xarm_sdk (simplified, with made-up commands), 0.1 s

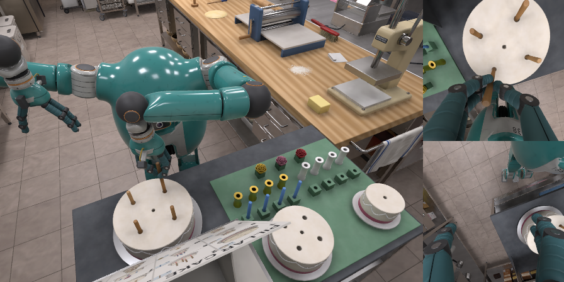R 261 -278 297, 0 0 -100, 0 100 0, 126, tips 0 -75 146, 12 74 147, -12 74 147. L 385 32 206, 0 6 -100, -10 -99 -6, 0, tips 0 7 146, 12 -9 147, -12 -9 147. Base. Camera 854 168 786, -71 4 -71, 8 100 -2
right.set_servo_cartesian([260.6, -277.8, 297.2, 180.0, 0.1, -180.0])
right.set_gripper_position(850)
right.move_thumb(0.0, -74.9, 145.6)
right.move_index(11.5, 73.6, 146.7)
right.move_middle(-11.5, 73.6, 146.7)
left.set_servo_cartesian([384.8, 31.6, 206.1, -176.3, 0.5, -5.8])
left.set_gripper_position(0)
left.move_thumb(0.0, 7.3, 145.7)
left.move_index(11.5, -8.5, 147.1)
left.move_middle(-11.5, -8.7, 147.2)
base.move(0.0, 0.0, 0.0)

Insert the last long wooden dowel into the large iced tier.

right.set_servo_cartesian([260.9, -277.8, 296.9, 180.0, 0.1, -180.0])
left.set_servo_cartesian([384.9, 31.6, 188.1, -176.3, 0.5, -5.8])
left.move_thumb(0.0, 3.4, 144.3)
left.move_index(11.5, -6.5, 146.3)
left.move_middle(-11.5, -6.5, 146.3)
